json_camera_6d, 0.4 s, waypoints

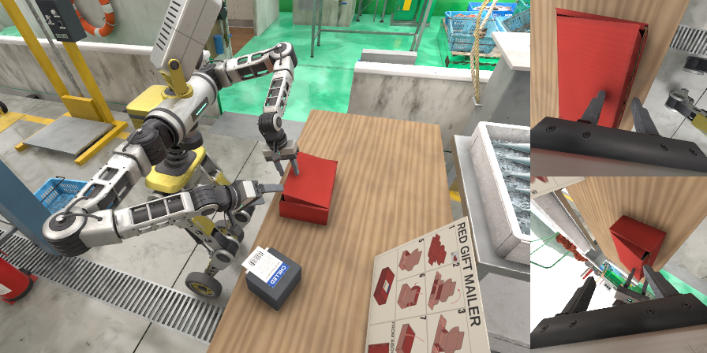R 12 53 820, 77 -2 64, -57 44 70, 84. L 86 -16 1013, 34 73 59, -89 6 44, 46. Base. Camera 811, -6 -72 -70
{"right": {"position": [0.012, 0.053, 0.820], "rotation": [0.301, 0.896, -0.327, -0.565, 0.444, 0.695], "gripper": 0.084}, "left": {"position": [0.086, -0.016, 1.013], "rotation": [-0.290, 0.679, -0.674, -0.894, 0.058, 0.444], "gripper": 0.046}, "base": [0.000, 0.000, 0.000]}

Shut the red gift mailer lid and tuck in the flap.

{"right": {"position": [0.013, 0.053, 0.820], "rotation": [0.301, 0.896, -0.327, -0.566, 0.444, 0.695], "gripper": 0.084}, "left": {"position": [0.084, 0.005, 1.034], "rotation": [-0.288, 0.682, -0.673, -0.921, -0.006, 0.389], "gripper": 0.046}, "base": [0.000, 0.000, 0.000]}
